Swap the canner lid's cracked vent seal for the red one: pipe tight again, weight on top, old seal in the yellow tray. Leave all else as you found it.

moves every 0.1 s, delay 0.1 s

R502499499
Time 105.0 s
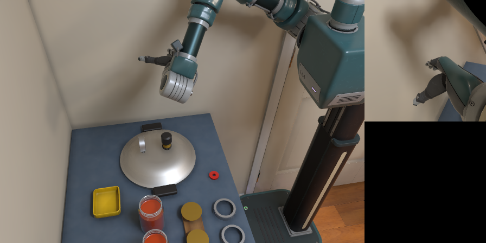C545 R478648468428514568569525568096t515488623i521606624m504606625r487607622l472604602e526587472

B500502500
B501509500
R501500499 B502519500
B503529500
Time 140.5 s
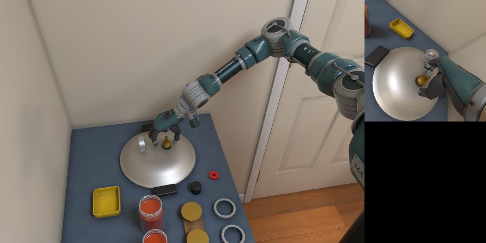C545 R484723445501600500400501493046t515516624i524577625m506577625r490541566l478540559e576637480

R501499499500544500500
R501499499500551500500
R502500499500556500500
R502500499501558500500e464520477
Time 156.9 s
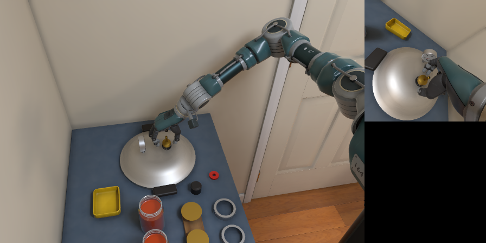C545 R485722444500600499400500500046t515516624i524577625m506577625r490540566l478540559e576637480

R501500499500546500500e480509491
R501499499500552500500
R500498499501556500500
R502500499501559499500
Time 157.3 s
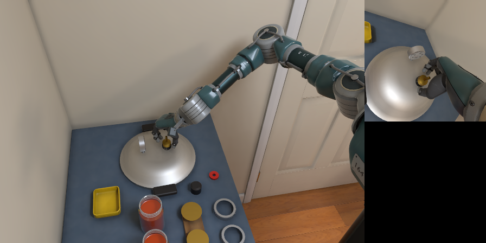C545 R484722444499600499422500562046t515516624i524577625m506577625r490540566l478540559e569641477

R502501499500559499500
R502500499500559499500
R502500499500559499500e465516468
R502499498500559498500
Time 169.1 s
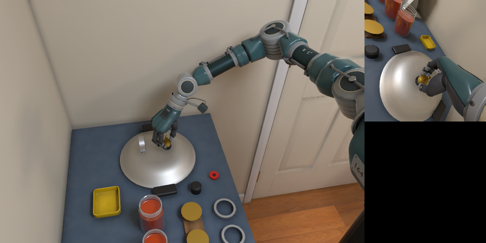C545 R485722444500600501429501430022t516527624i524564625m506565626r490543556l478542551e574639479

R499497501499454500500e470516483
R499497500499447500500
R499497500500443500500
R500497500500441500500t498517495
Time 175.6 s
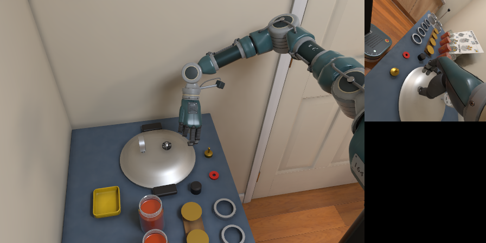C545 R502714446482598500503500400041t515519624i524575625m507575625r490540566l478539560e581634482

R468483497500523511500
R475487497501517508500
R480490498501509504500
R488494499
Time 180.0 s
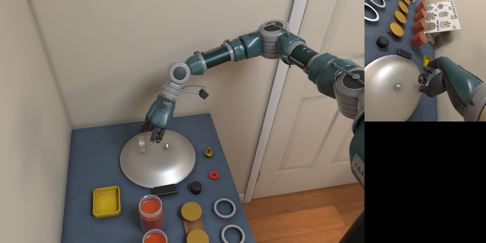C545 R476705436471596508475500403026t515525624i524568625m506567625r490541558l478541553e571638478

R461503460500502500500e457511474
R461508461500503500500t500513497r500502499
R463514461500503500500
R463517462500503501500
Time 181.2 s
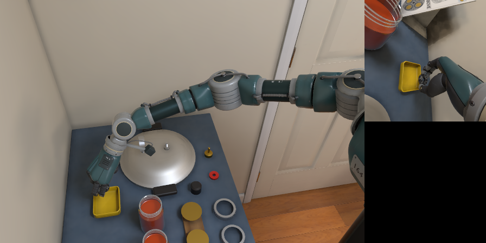C545 R437725397473596510466500406026t514525624i524567625m506567625r490543556l478542551e532655437

hold
hold
R504507495
R506516492
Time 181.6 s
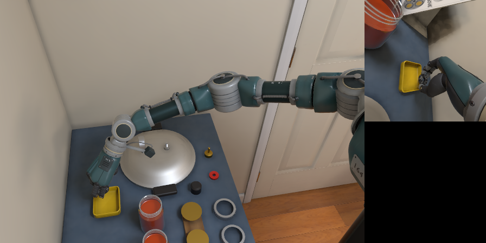C545 R437726397473596510466500406026t514525624i524567625m506567625r490543556l478542551e532656436

R506522492e499509490
R503522495
R502518497
R503513498
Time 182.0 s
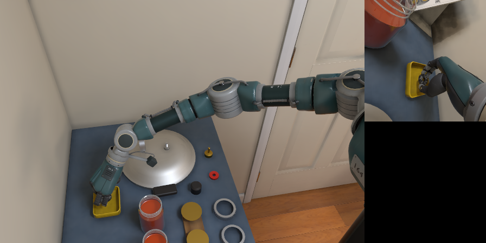C545 R438735394473596510466500406026t514525624i524567625m506567625r490543556l478542551e532659433

R502505499
hold
R502499500
R502499500t502513497
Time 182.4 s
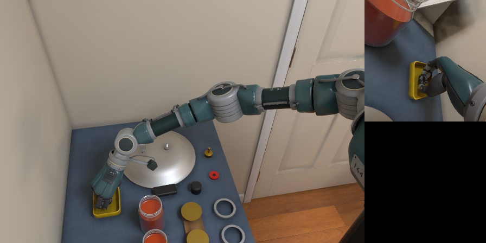C545 R438738394473596510466500406026t514525624i524567625m506567625r490543556l478542551e532662431

Rt502510498i499494499m500495499
Rt500503500i500498500m500498500
R502498499t499500500i500501500m500501500
Rt499499500i500501500m500501500
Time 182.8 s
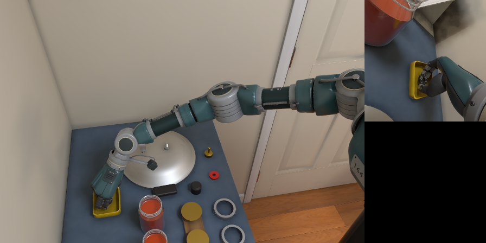C545 R438738394473596510466500406028t515524624i524568626m506567626r490543556l478542551e532662431

Rt500499500i500502500m500502500
Rt500498500i500502500m500502500
Rt500496500i500504500m500504500
Rt500497500m500504500r500499502l500499501
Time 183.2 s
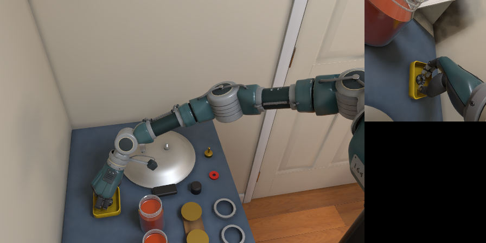C545 R438738394473596510466500406032t514522624i524570626m506569626r490543556l478542551e532662431

Rr500498504l500499504
Rt501500500r500497505l501497504
Rm500501500r500499506l501499505
hold
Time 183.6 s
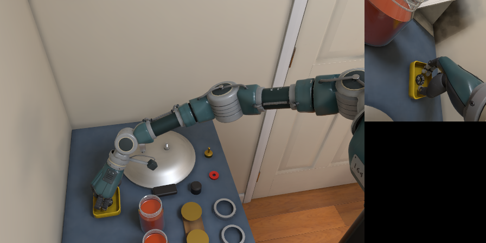C545 R438738394473596510466500406038t514520624i524573626m506573626r490541560l478539555e532662431

R502497499r500500503l500500503
R502491499r500500502
R502484499r500500502l500500502
R502478499
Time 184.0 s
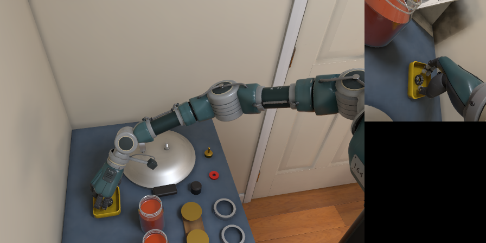C545 R438735394473596510466500406038t515520624i524573626m506574626r490541564l478539558e532661431

R505476500r500499501
R518479505499499499500
R535486511499498497500e517489538
R547492516499497496500e525489544
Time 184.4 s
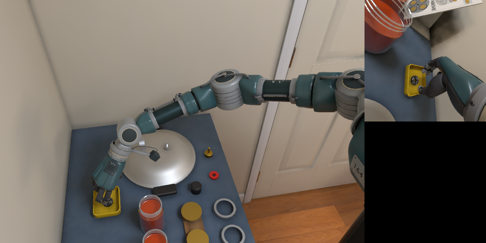C545 R443727396474596509467500406038t515520624i524573626m506574626r490540566l478539559e534657439

R552495517498497495500e528490542
R554498517498497494500
R554499517498498494500
R553499517498497494500
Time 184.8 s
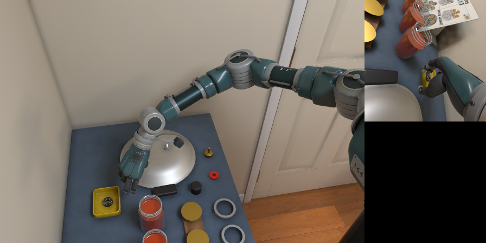C545 R464725403479598507470500405038t515520624i524573626m506574626r490540566l478539559e546652458

R553500517498497494500
R553500517498497495500
R553500517499497495500e533486524
R553500517499497494500e531483521
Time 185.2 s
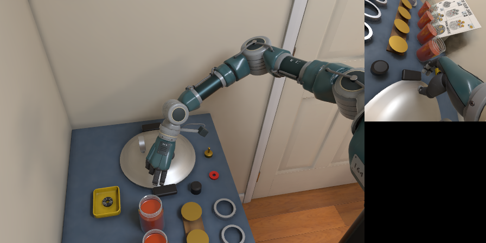C545 R485725411486599504474500403038t515520624i524573626m506574626r490540566l478539559e560648470

R553501517498497494500e530483518
R552502517498498494500
R551502517499498495500
R547501515499497495500
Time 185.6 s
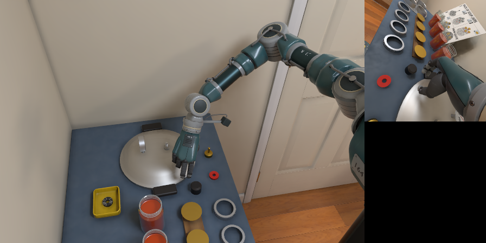C545 R507726419494600501477500403038t515520624i524573626m506574626r490540566l478539559e573640479

R541500513499497495500
R533501510499498496500
R526501508
R515500504
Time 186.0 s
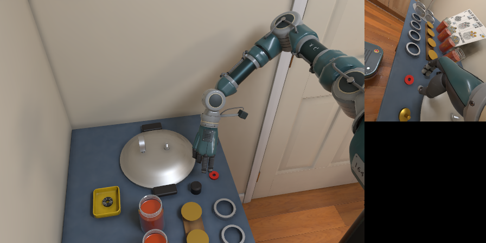C545 R523726424499600500480500402038t515520624i524573626m506574626r490540566l478539559e583634483

R507500501500500499500
hold
hold
hold
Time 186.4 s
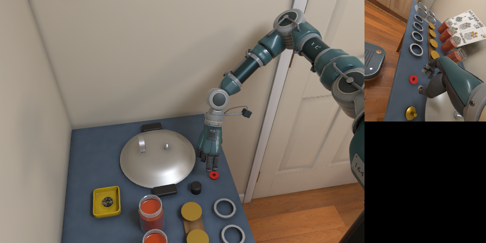C545 R525726425500600500480500402038t515520624i524573626m506574626r490540566l478539559e585632483

hold
Rt500499500i500502500m500499499
Rt500492501i498510501m500491495
Rt500481501i495521501m499475477
Rt500473499i493527498m500474462
Rt501476498i494521497m501482459
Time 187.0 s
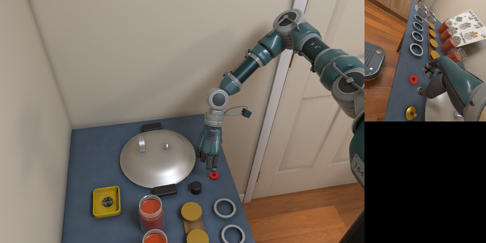C545 R525726425500600500481500402045t515512625i522584627m506561617r490540566l478539559e585632483

Rt500485498i496512497m501494476
Rm500499489
Rm500500495
Rt500499500
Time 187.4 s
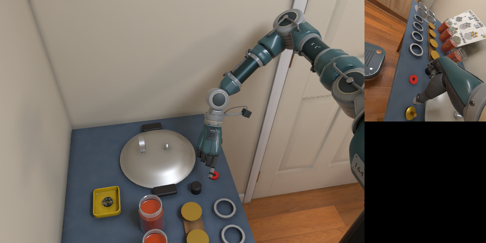C545 R525726425500600500481500402071t515489623i516606624m506543578r490540566l478539559e585632483

R501501498t500510502i499495502
R502505497t500515501i499489502
R503510496t500513501i500489501
R504514495t500508500i500488498
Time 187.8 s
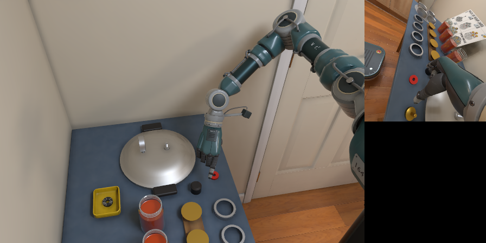C545 R525727425500600500481500402062t515495624i515600625m506544574r490540566l478539559e585632483

R503516495i500489491
R503518496t500501497i500487484
R503518496t500505493i501489485
R503516497t501510486i501497493
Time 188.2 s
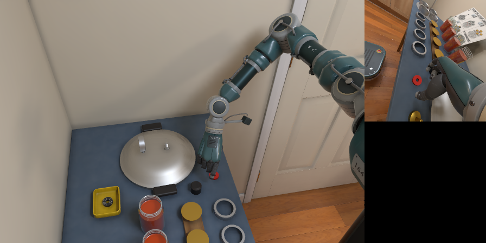C545 R526735423500600500481500402042t515504624i515580613m506544574r490540566l478539559e582636482

R502514498t501510484i501498497
R501513499t500507492i500500499
R501511499t499501503i500495498m500500499r500501499l501500499
R501509498t500502498i500499500m500500499r500500501l501500500
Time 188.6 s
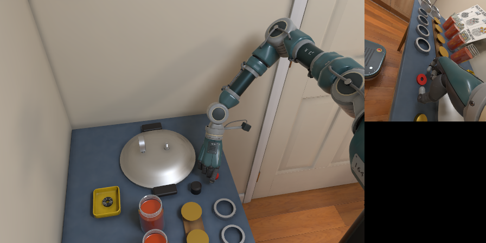C545 R527740423500600500481500402030t516515609i516577608m506544574r490540566l478539559e580639481

R501507499t500502497i500498499r499500500
R501506499t500499496i500502500m500500501r500500501
Rt499498500i500501500
Rt500500499
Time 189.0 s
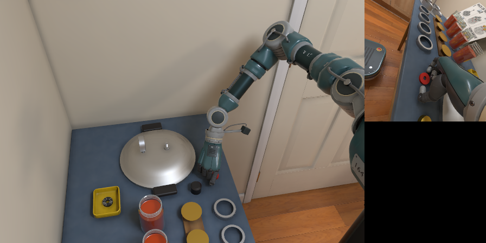C545 R527744423500600500481500402027t516517608i516575607m506544574r490540566l479539559e579641481

R501501499
Rt500501498
hold
Rt501505500i501495501
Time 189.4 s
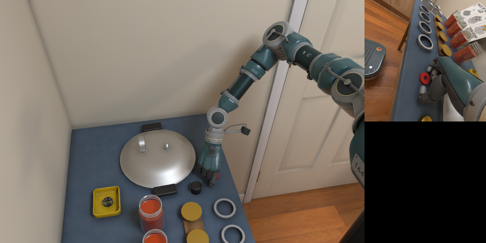C545 R527744423500600500481500402027t516518606i516576607m506544575r490540566l479539559e579641481

hold
hold
Rt500502500i500495500
Ri500495500
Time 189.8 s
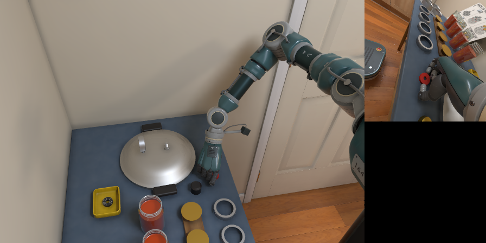C545 R527744423500600500481500402021t517522606i517572608m506544575r490540566l479539559e579641481

Rt500501500i500495500
Rt500499500i500499500
R501500499t500502499i500498499m500500498r500500499l500500499
Rt500503499i500497499m500500497r500500497l500500497
Rm500500497
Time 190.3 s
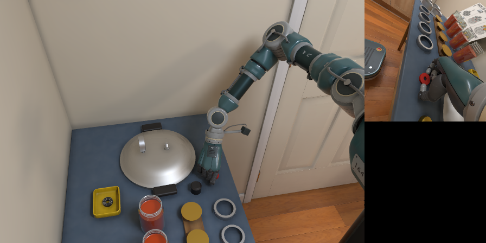C545 R527744423500600500481500402018t516522606i517568607m506544574r490540566l479539559e579641481

Rt501504499i501496499m500500497r500500497
R501497499m500500497r500500497l500500498
R501494499m500500497l500501498
R501490499t500503499m500500497r500500497l501501498
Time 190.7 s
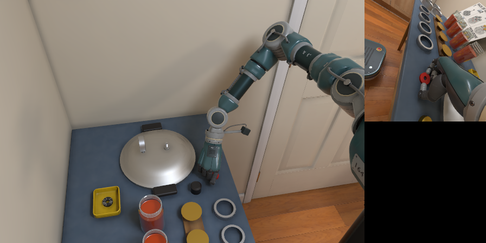C545 R527744423500600500481500402016t517524606i517568607m506544570r491540562l479539556e579641481

R501488498i500495499m500500497l500501498
R496485501
R487481506500501500500m500500497r499501498l500501498
R475478513
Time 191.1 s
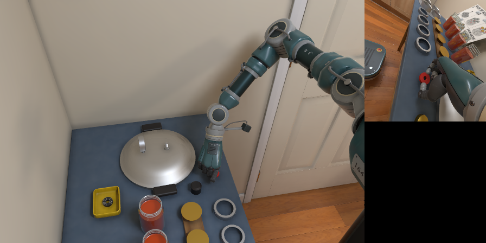C545 R526740423500600500481500402016t517525606i517568608m506544566r491540559l479541553e580639481

R464476519500502500500
R457476522t499502499m500501500r500502499
R455476523500502500500
R455478524501502500500
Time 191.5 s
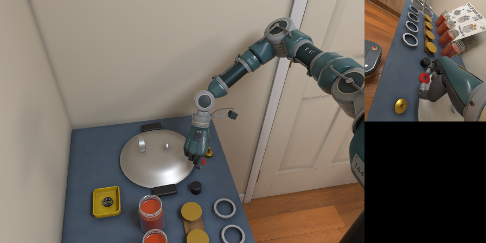C545 R512730430500600500478500402016t517525607i517568608m506544564r490541558l479542552e578638481

R455479524501502500500
R458482522500502500500
R463485519500502500500
R471490516
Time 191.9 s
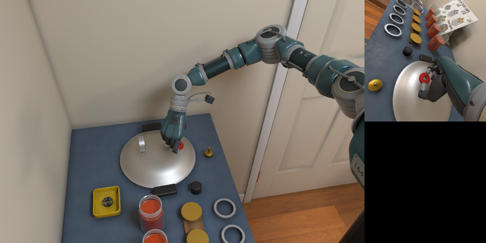C545 R493722440500600500476500403016t517525607i517568608m506545565r490543557l479542552e570643477

R478495512501501500500e482504489
R486499507
hold
hold
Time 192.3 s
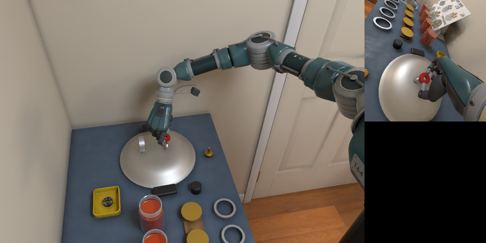C545 R483720446501600500474500403016t517525607i517568608m506545565r490543557l479542552e563645473

R502499500
hold
R502500499
R503502497
